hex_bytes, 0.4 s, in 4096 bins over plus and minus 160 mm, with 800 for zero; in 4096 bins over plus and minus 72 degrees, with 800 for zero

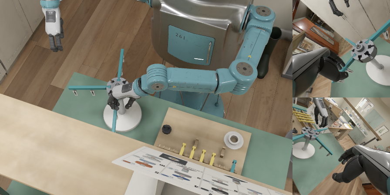R -345 1067 871, 0 100 0, -4 0 -100, 44, tips 15 17 124, 22 76 125, 4 76 125. L -114 1151 645, -11 99 -10, 99 11 -8, 19, tips 15 -30 125, 21 -64 126, 3 -64 126. Base. Camera 1400, -2 86 51, 100 2 0

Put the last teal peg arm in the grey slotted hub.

8008008008008008008BC80080080080080080080080080068AC188EB7DF81785BCD3800800800800800800800800800800800800
